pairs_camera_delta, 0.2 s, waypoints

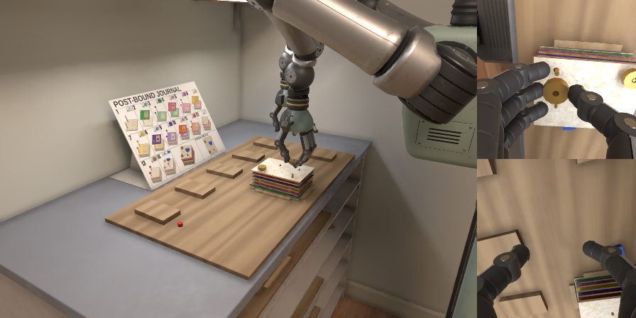R 170 -106 1303, -1 93 37, 78 24 -57, 52, tips 0 -36 145, 23 103 129, 0 34 147, -23 103 129. L 157 -1 1035, -1 93 37, -85 -20 48, 21, tips 0 20 145, 23 -15 146, 0 -19 147, -23 -15 146. Base. Camera 1373, 1 -93 -37

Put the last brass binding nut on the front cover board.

R: position x=+0 y=+0 z=+0 rotation rx=+0.2 ry=+0.3 rz=+0.3 grip=-1 thumb thumb_x=+0 thumb_y=+0 thumb_z=+0 index index_x=+0 index_y=+0 index_z=+0 middle middle_x=+0 middle_y=+0 middle_z=+0 ring ring_x=+0 ring_y=+0 ring_z=+0 | L: position x=+0 y=+0 z=+0 rotation rx=+0.0 ry=-0.1 rz=-0.1 grip=-16 thumb thumb_x=+0 thumb_y=-2 thumb_z=-1 index index_x=+0 index_y=-1 index_z=+1 middle middle_x=+0 middle_y=+5 middle_z=-2 ring ring_x=+0 ring_y=-1 ring_z=+1 | base forward=+0 left=+0 turn_left=+0.0
